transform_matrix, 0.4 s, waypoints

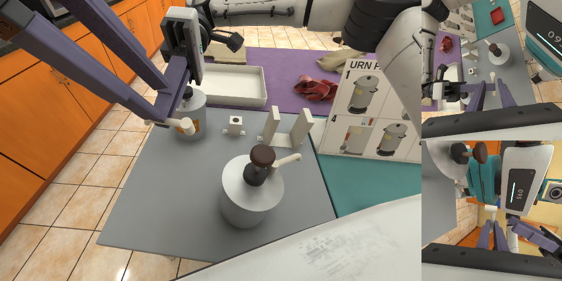R 358 -6 296, -79 50 -35, -30 17 94, 11. L 331 -4 356, 12 -45 -88, -84 42 -33, 34. Base. Head -17 50. Camera 143 -23 475, 61 -19 -77, -30 -96 0
right matrix: -0.533 -0.301 -0.791 0.358 -0.846 0.172 0.505 -0.006 -0.016 0.938 -0.346 0.296; gripper: 0.011
left matrix: -0.524 -0.843 0.120 0.331 -0.785 0.423 -0.452 -0.004 0.330 -0.331 -0.884 0.356; gripper: 0.034
base: 0.000 0.000 0.000
head: -0.301 0.872

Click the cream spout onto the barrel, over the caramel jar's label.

right matrix: -0.536 -0.299 -0.789 0.358 -0.844 0.172 0.508 -0.006 -0.016 0.939 -0.345 0.296; gripper: 0.000
left matrix: -0.574 -0.810 0.120 0.334 -0.757 0.469 -0.456 -0.042 0.313 -0.352 -0.882 0.287
head: -0.299 0.870
